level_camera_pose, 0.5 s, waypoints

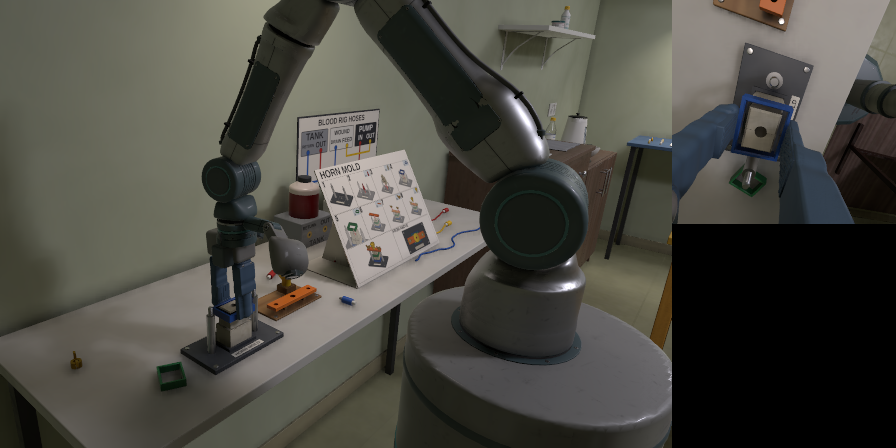R -149 458 821, 6 100 -3, 79 -7 -62, 48. Base. Camera 542, 2 33 94, 100 -5 0
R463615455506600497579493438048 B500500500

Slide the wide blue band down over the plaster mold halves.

R463618455506600497579493438039
